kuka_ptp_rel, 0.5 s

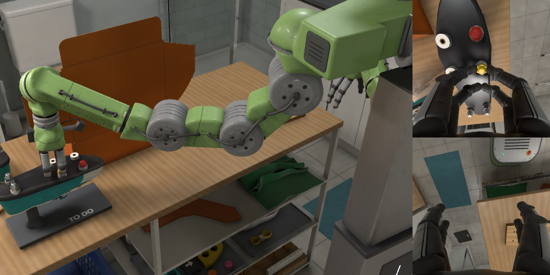R joints 24 -30 83 62 114 155 0, 416 -342 113, 0 0 -100, 0 100 0, 126, tips 18 -74 147, 18 74 147, -18 74 147, -18 -74 147. L joints 57 39 37 37 122 143 62, 397 693 186, 0 6 -100, -100 7 0, 13, tips 19 15 147, 18 -14 146, -18 -6 143, -18 7 143. Torso joints 747. Base. Camera -613 790 982, 71 -38 -59, -47 -88 1

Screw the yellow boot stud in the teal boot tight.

L: PTP_REL {A1 0.05, A2 -1.53, A3 8.16, A4 -9.99, A5 8.25, A6 -5.31, A7 -58.21}
L: GRIP(0.4)
